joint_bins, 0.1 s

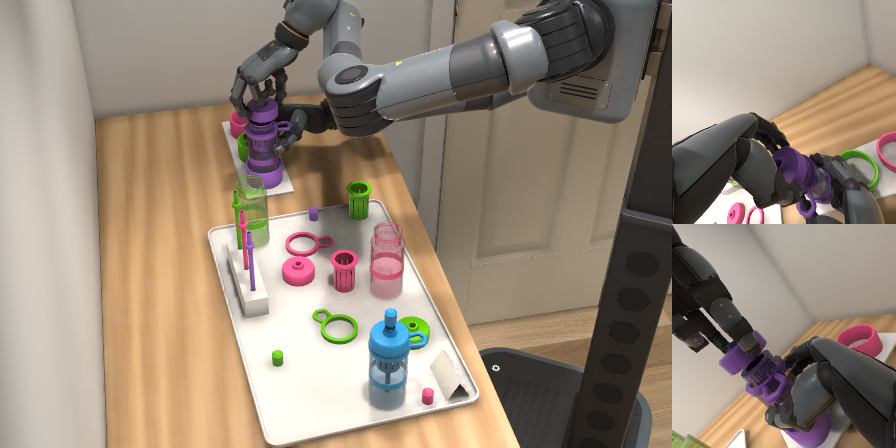R joints 12 -3 -30 77 25 -10 59, 619 109 89, 24 94 -25, 97 -25 0, 51, tips 17 13 124, 27 80 125, 6 80 125, -14 43 57. L joints 62 38 -71 96 38 -101 115, 620 110 177, -1 1 -100, -67 -75 0, 50, tips 17 -12 123, 26 -79 125, 6 -80 124, -14 -43 56. Torso joints 770. Camera -85 1511 1183, 28 -72 -64, -93 -37 0

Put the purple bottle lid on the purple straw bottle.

128 128 128 128 128 128 128 95 128 128 128 128 128 128 128 128 128 128 128 128 128 129 129 128 129 129 127 95 128 128 128 128 128 128 128 128 128 128 128 128 128
